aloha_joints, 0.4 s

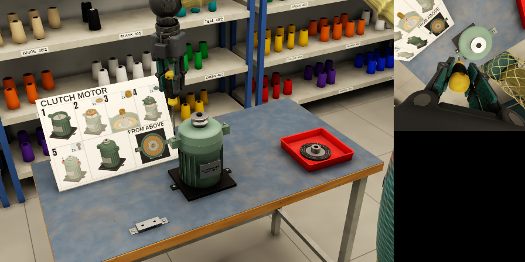R joints 123 13 61 81 126 78 130, 798 63 364, 0 -1 -100, -96 -27 1, 31. Torso joints 621. Base. Camera -16 837 882, 59 -63 -52, -74 -67 -3
[2.150, 0.233, 1.068, 1.422, 2.194, 1.367, 2.275, 0.28, 0.621, 0.000, 0.000, 0.000]

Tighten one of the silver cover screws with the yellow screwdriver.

[2.061, 0.267, 1.203, 1.410, 2.076, 1.444, 1.462, 0.01, 0.622, 0.000, 0.000, 0.000]
